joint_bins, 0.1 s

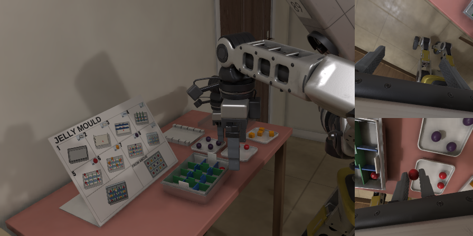R joints 84 53 -88 110 -94 89 51, 415 -218 93, -1 0 -100, 10 -100 0, 21. L joints -4 119 34 124 -50 95 -134, 288 282 315, 0 0 -100, 0 -100 0, 110. Torso joints 404. Base. Camera 211 890 647, 29 -88 -38, -96 -28 -8

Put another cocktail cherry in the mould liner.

128 115 129 115 128 128 141 44 128 128 128 128 128 128 128 255 128 128 128 128
